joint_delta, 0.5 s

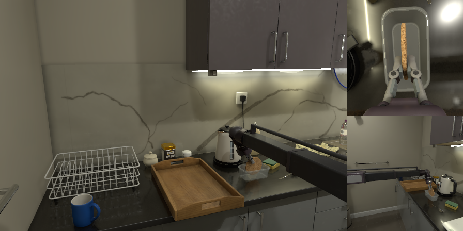R joints -1 251 251 -31 -90 -89, 1032 -83 94, 0 -52 -86, -100 0 0, 5. Torso joints 621. Camera 55 645 582, 94 -29 -20, -29 -96 -1

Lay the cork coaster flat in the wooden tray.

R438488488251531561495
